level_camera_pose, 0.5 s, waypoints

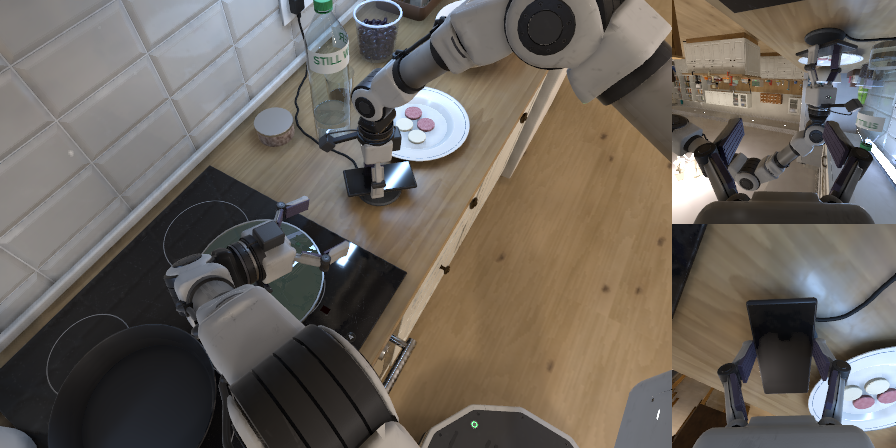R 42 688 546, -1 100 -1, -15 1 99, 71. L -45 556 351, 77 26 58, -60 0 80, 96. Camera 729, -5 85 53, 100 5 0
R511672386499600499485501599071 L489639338577526558440500580096

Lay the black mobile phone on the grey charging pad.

R511678387500600500488500599060
